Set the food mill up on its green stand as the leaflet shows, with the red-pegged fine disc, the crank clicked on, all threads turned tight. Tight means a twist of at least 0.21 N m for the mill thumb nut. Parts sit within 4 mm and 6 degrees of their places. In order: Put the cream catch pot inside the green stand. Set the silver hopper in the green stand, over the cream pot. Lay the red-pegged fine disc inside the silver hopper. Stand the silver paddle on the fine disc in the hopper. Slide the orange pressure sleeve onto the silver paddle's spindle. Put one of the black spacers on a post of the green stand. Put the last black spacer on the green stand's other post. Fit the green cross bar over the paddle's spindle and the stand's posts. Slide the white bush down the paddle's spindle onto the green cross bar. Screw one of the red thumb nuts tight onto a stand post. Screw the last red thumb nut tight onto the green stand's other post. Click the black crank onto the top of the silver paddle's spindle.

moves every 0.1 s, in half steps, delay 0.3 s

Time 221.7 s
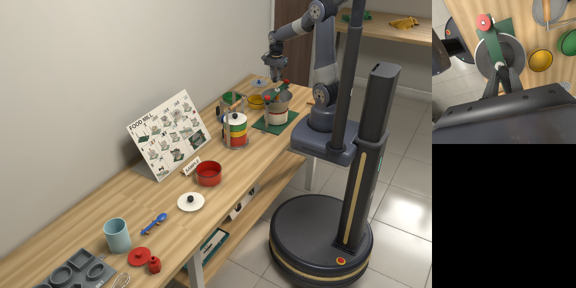C535 R570729715500600500419500559025e609621658

R504524499
R500522500
R499518499
R496516496
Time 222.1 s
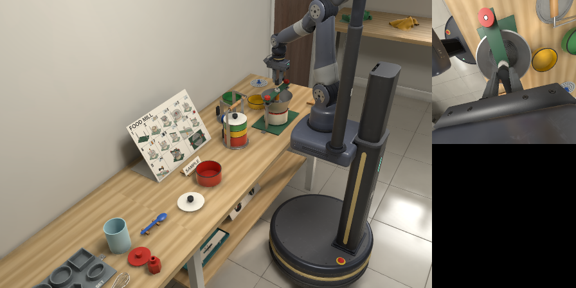C535 R573733714500600500420500560025e609621659

R499512496
R500508497
R500506500
hold
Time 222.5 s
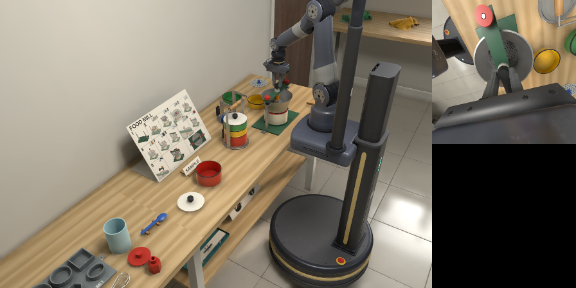C535 R572737714500600500420500560025e608622661

hold
hold
R501506499
R501514499
